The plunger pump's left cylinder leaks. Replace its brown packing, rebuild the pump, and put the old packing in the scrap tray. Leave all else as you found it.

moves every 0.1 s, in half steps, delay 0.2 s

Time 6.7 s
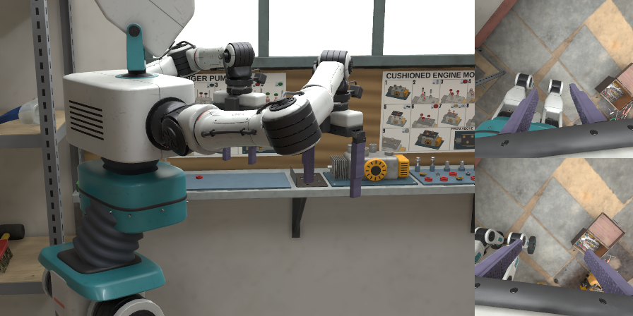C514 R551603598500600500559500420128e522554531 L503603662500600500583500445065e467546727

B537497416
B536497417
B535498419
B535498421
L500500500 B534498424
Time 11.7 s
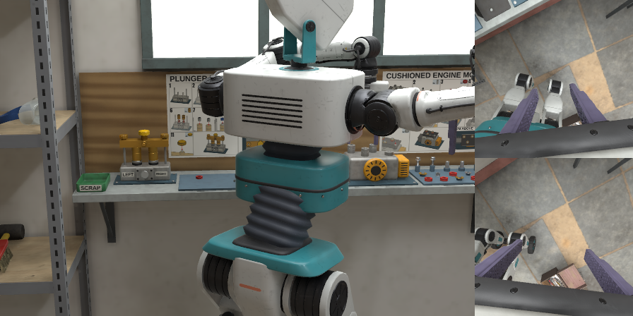C514 R656603675500600500585500448128e653551602 L587603716500600500598500481065e528546763

B521501576
B520501573
B519501570
B519501567
B518501563
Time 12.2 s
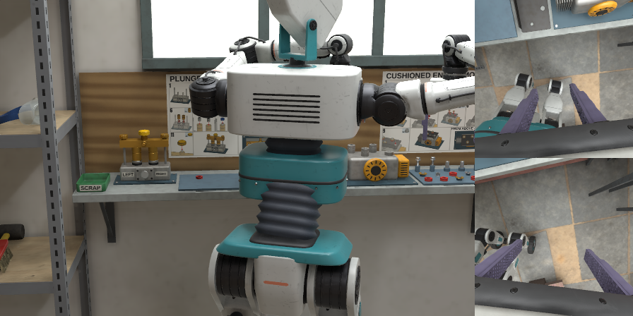C514 R651603722500600500597500475128e670551651 L572603741500600500599500511065e503546768

B517501559
L501500498 B515501555
B514501551
R501500498 B513501546
B512500541
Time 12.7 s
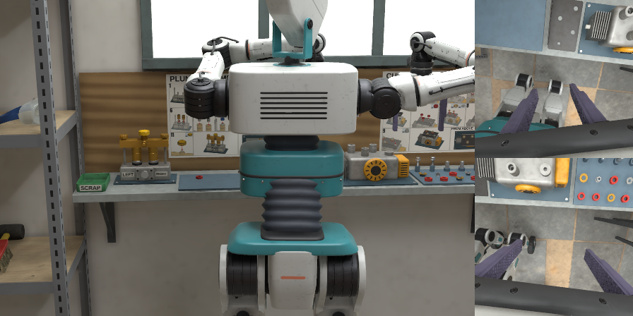C514 R637603757500600500600500499128e672551693 L556603758500600500594500533065e482546768

B510500536
B508500531
B507500526
B506500521
B505500516
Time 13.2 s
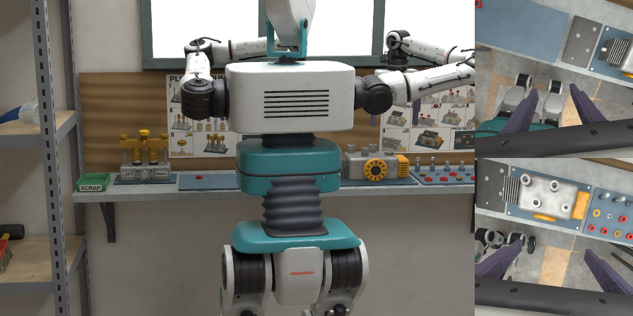C514 R624603778500600500599500514128e668551719 L544604766500600500588500547065e469546765

R501500498 B503500510
B501500504
hold
hold
hold
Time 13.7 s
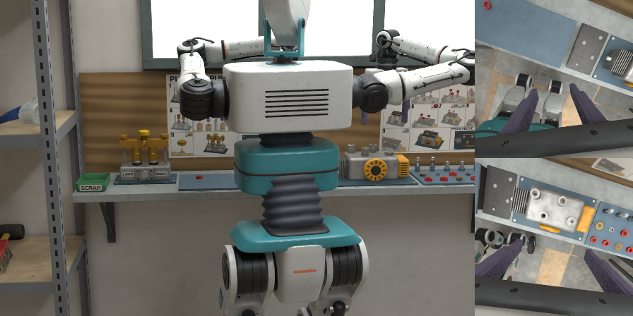C514 R619603784500600500598500519128e666552728 L539604769500600500586500552065e465546764

L476500504
L450500511
L422498516
L404498520
L394500522
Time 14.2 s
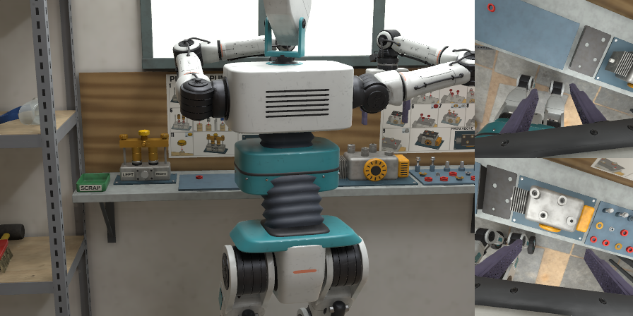C514 R619603784500600500598500519128e666552728 L534603769500600500586500552065e460546763

L391500522
L391498522
L393498521
L393498521
L391498522e426498442
